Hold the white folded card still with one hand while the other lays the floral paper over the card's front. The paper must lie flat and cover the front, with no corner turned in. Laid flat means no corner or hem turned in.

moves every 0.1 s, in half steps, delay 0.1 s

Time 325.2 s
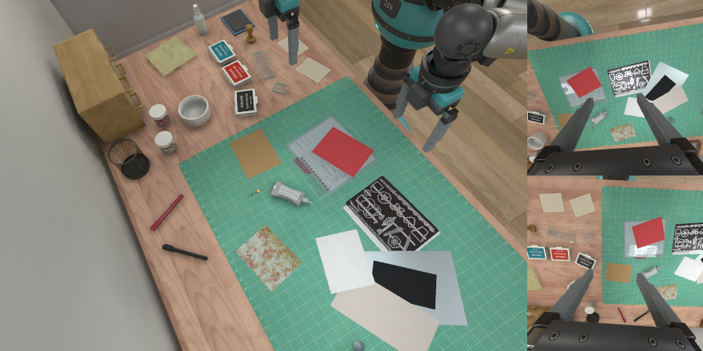C562 R496640405500600500544500410080e499592471 L558646348500600499544500410080e624598351

hold
L499500498
L498502494500498503500
L496504485502494506500
L495506476503490510500
L493508468502486513500e514526495
L492512459504484515500e514530495
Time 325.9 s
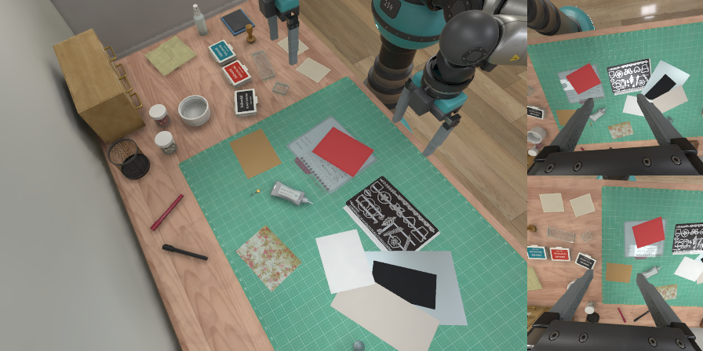C562 R496640405500600500544500410080e499592471 L557646345495600500548503412080e626602350

L489516451505482516500e511542492
L482524446504480519500e506552488
L477530442504478519500e502558486
L473536443506478518500e494562485
L465544444506480518500e484566482
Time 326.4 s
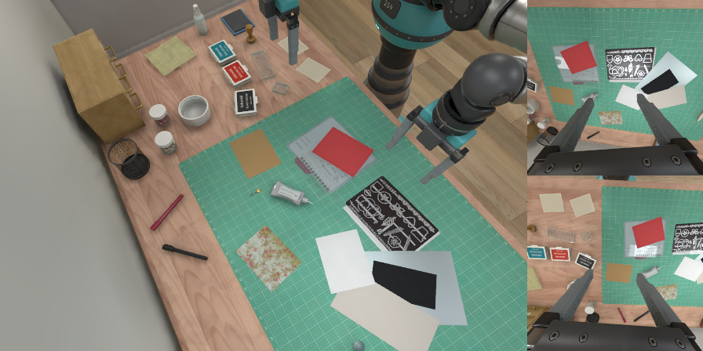C562 R496640405500600500544500410080e499592471 L554651333480598502560514421080e628614347

L453548447506482518500e472566483
Re500498500 L443550453504486515500e460562483
L435552459503488510500e450554483
L422548466500490510500e438544484
L412542473498494507500e428538487
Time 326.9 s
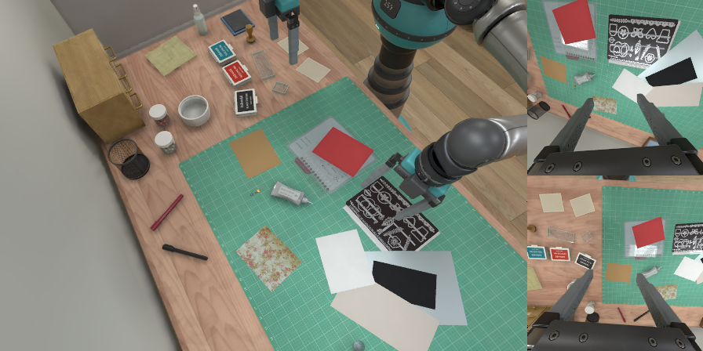C562 R496640405500600500544500410080e499592471 L540665318464593504569529434080e619631343

L407534479492498503500e423528490
L405522486487500502500e420514493
L404512489484500502500e423504497
L407500489481502502500e423494500
L413490490479504498500e426486505
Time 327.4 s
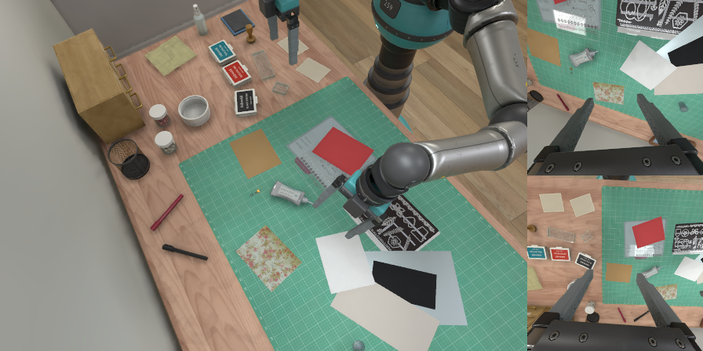C562 R496640405500600500544500410080e499592471 L515672313461592496569527433080e598637340

L420480493476504498500e430478507
L430472493474504499500e439476508
L438468491474502499500e444470509
L448468491477502500500e453474510
L460468493482502499500e464474509
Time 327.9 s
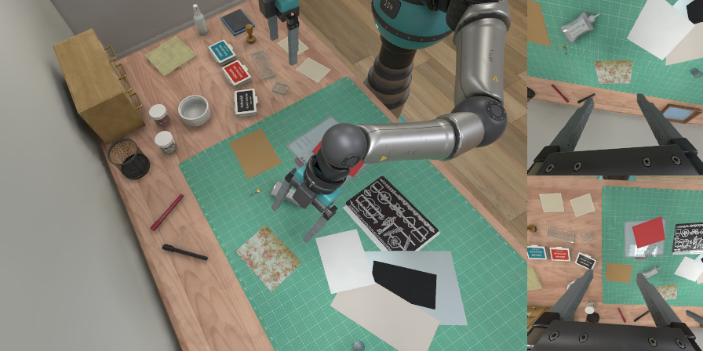C562 R496640405500600500544500410080e499592471 L496668311462590480567512427080e579631342

L468474494484502499500e472478509
L478478494487500500500
L488486497493500500500
hold
hold
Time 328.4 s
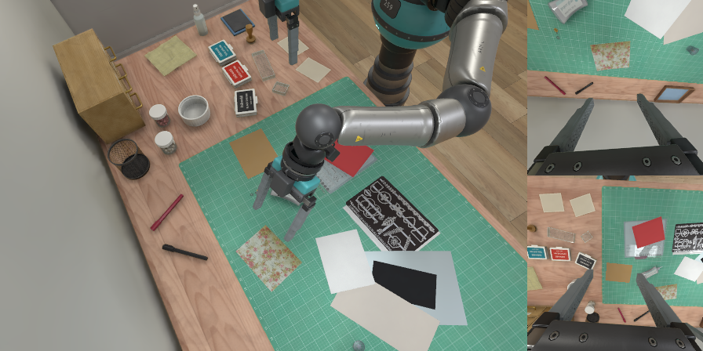C562 R496640405500600500544500410080e499592471 L487660309463587467567500426080e572626345

hold
R500504500 L500504500
R500514500e500516500 L500516500e502514499
R500530500e500532500 L500530500e502530499
R500544500e500542500 L500544500e502542499
R500554500e498546501 L500554500e502548499
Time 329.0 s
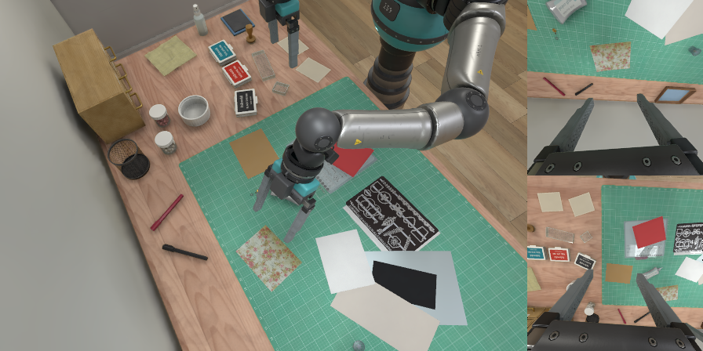C562 R496643405500600500544500410080e499595471 L487664309463587467567500426080e572630344

R500552500e498546501 L500552500e502548499
R500544500e498544501 L500544500e502544499
R500538500e500542500 L500538500e500540500
R500540500e500542500 L500540500e500540500
R500540500e500540500 L500540500e500540500
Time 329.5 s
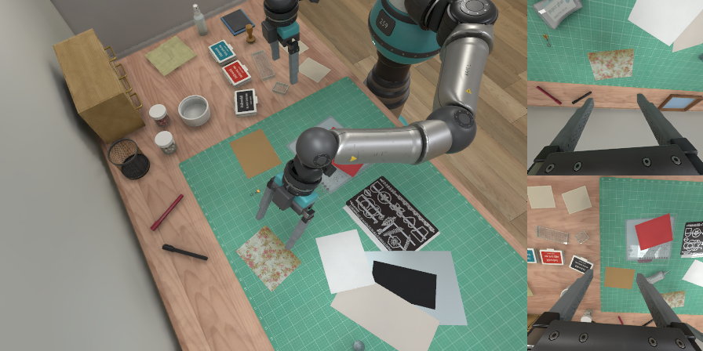C562 R496656405500600500544500410080e498607471 L487677309463587467567500426080e573642344

R500538500e500540500 L500538500e500540500
R500530500e503536498 L500530500e498536501
R500516500e504524499 L500518500e498524501
hold
hold
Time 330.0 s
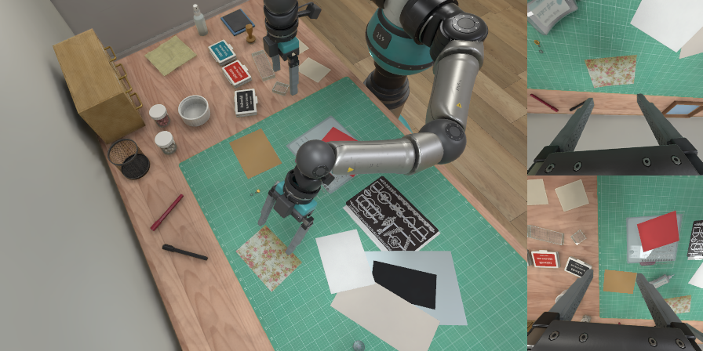C562 R496665405500600500544500410080e499617471 L487685309463587467567500426080e572651345

L500500500
hold
R500502500500500500487
R504506489497502500500 L500504500
R511510474492502499478 L497506500
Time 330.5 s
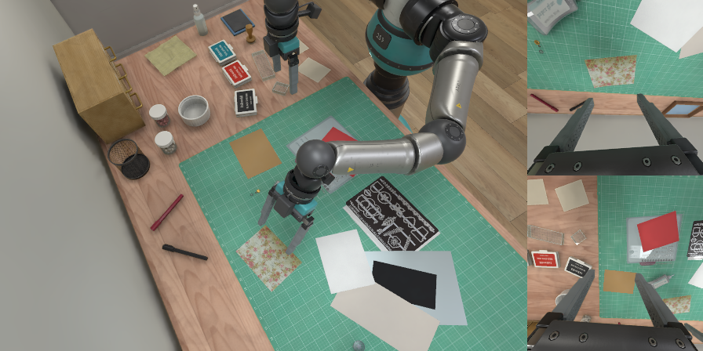C562 R496665405500600500544500410070e499617471 L487685309463587467567500426080e572651345

R525518446482504493500 L492510496
R541528417473508490482 L489514496
R546534401467510490500 L488518494
R551536397466510491482 L487518492
R548536397464510489500e501528472 L486518495
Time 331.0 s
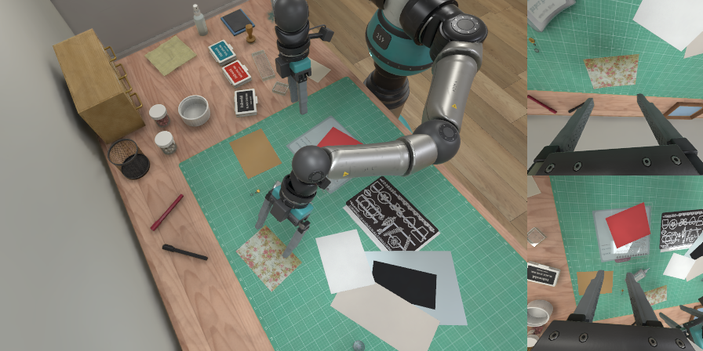C562 R505672386506598479537478410036e498622466 L484689308463587467567500426080e570652345

R548536397464510489482 L488518494
R547536400464510489500 L488518494
R546538401464512489483 L489518496
R546540401464512489500 L491520494
R546542401464510492500 L489520496
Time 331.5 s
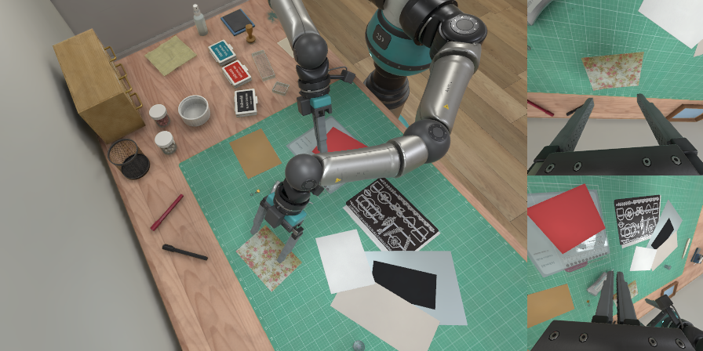C562 R517682358511585449525448419000e500631457 L481694306463587467567500426080e567654347

R541542405464510492500 L489520496
R541546405464510489500 L492520496
R541550407464512489500 L492522496
R540554410464512489500 L493522498
R534554422466510491500 L495518496
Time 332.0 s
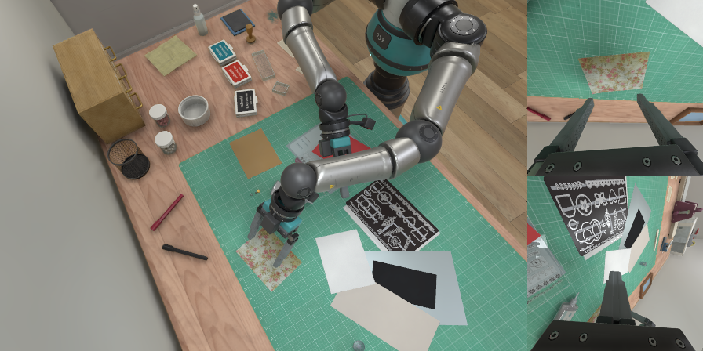C562 R529694333511564424512423438000e505644444 L479700305463587467567500426080e564656349

R527554435470508493500 L496516495
R518544454478506494500 L497514500499500498500
R508532474486506498500 L498510501
R502518489492504499500
hold
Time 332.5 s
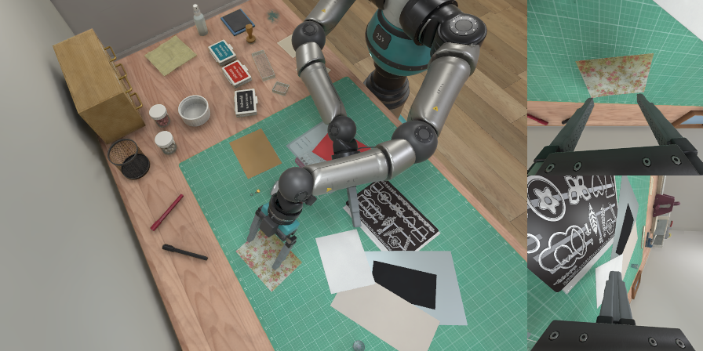C562 R535706320509546412505411454000e514663437 L478703305463587466567499426080e562658349

hold
hold
R499506498 L502508499
R499512498 L504516499
R500520497 L506528498
R499524498 L506534498
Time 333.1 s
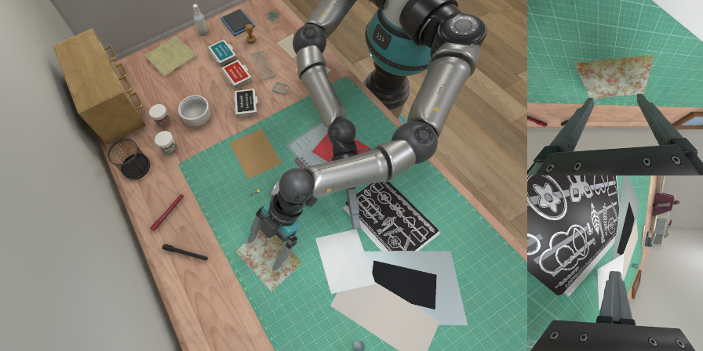C562 R534707320509545411504411455000e514665437 L478704305463587466567499426080e563659349

R499524498 L504532499
R499518498 L502524499
R500512500 L502518499
R500508500 L500512500
R499510498500502500500 L500512500
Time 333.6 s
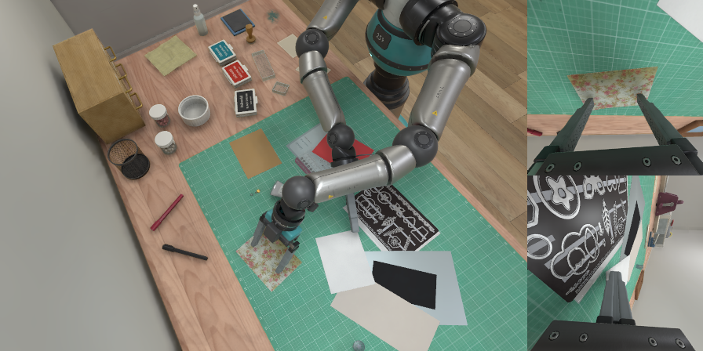C562 R534713319509545411505411455000e516669436 L479712304463587466567499426080e564662349

R500512500 L501514502500502500500
L501510502
hold
hold
L503510500502500499490
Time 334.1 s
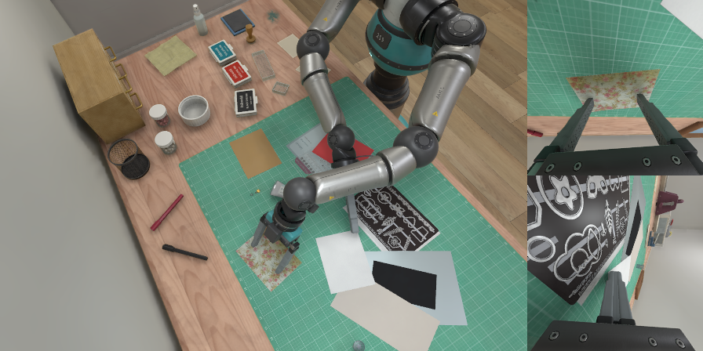C562 R534714319508544411504410456000e517671436 L479713304462586467566500425080e564663349

L503510500502500499490
L500510500500500497490
L500510500500500497493
hold
hold
hold
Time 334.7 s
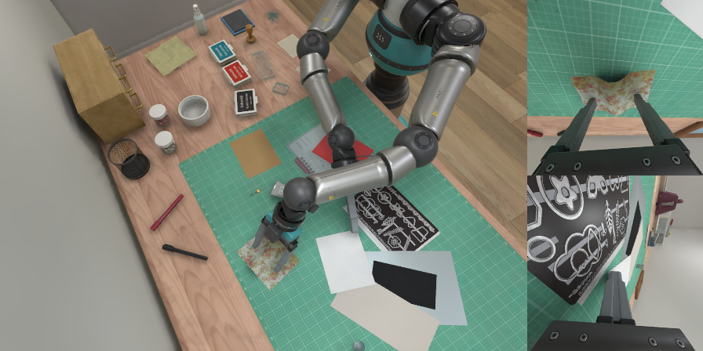C562 R534714319508544411504410456000e517671436 L479713304462586467566500425070e564663349

hold
hold
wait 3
L503506500
R498506501 L503502500502500499497
L502500499
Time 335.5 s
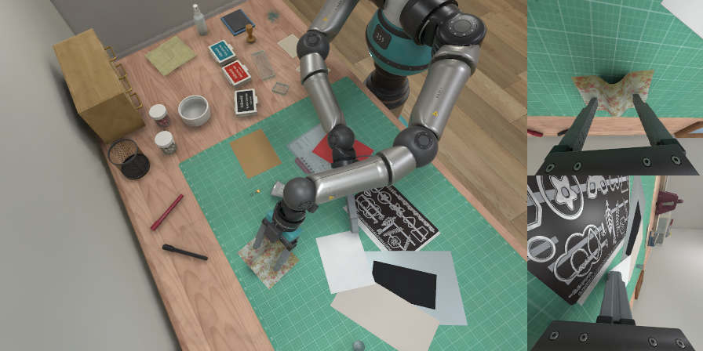C562 R534714319508544411504410456000e517671436 L479713304462586467566500425065e564663349

L502498499499500498497
L500496500
L500494500500500500497
L499492498
L499490498500500500497
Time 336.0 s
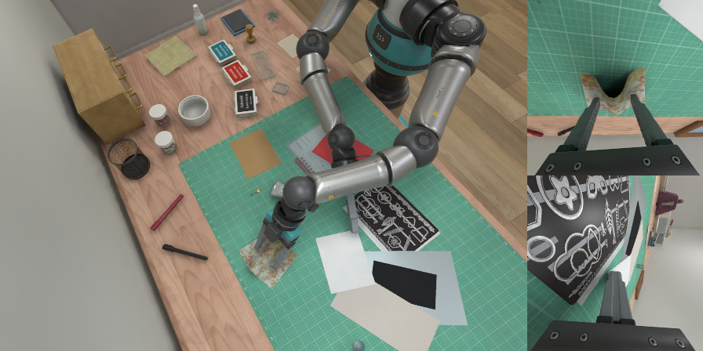C562 R534714319509545411504410456000e517671437 L479712305463587467566500425056e565663349

L500488500
L500484500500500500497
L499482498
L500478500
L500472500
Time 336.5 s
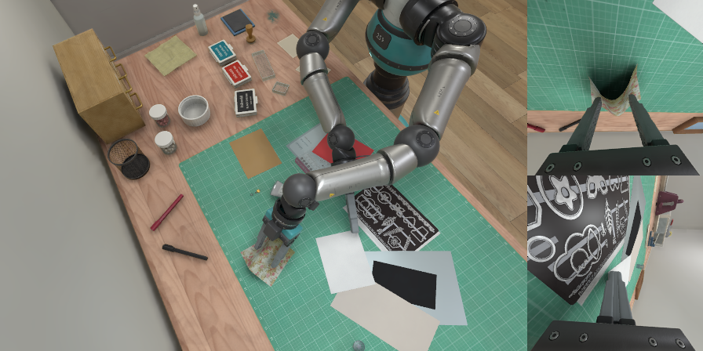C562 R534714319509545411504410456000e517670437 L479708304463587467566500425050e564661349

L503468500e502480496
L502466503e505480496
L504468502e505484496
L501482502e502492499
Le503498500
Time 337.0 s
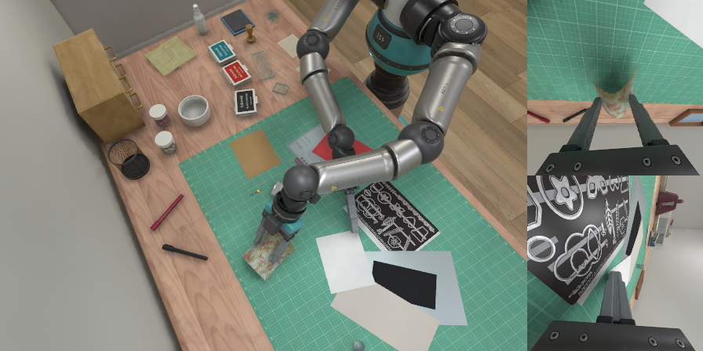C562 R534714319509545411504410456000e517670436 L480700305463587467566500425050e565657348

L500500500
hold
hold
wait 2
L507494500500504500500
L520486500500508500500
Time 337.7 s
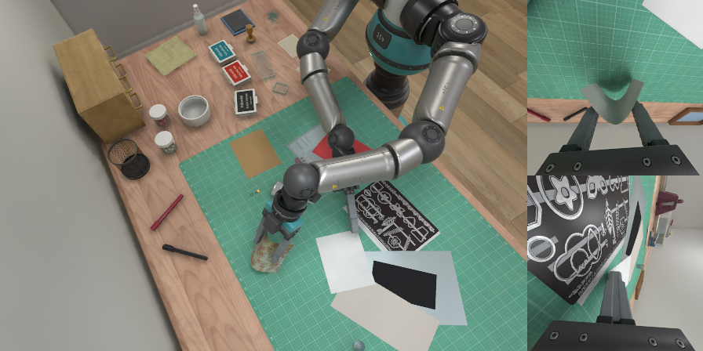C562 R534714319509545411504410456000e517670436 L480699305463587467566500425050e565656348

L545480497500516500500
L564480495500524500500
L577484493500528500500
L578490494502528499500
L578494494503528500500
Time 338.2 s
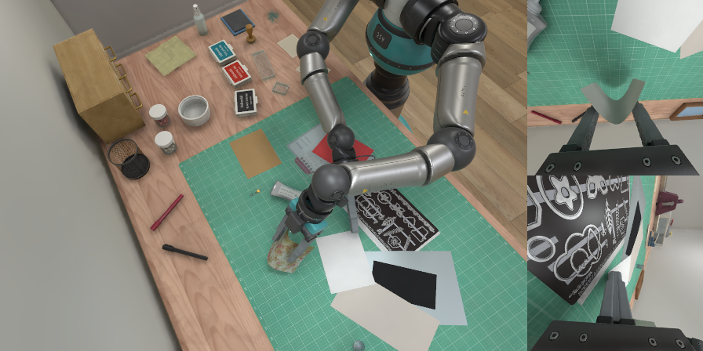C562 R534714319509545411504410456000e517670436 L491695304458586472555499417050e581656342

L578498494503526500500
L580502493500526500500
L578504494500528500500
L571506495502526499500
L559508496502520499500
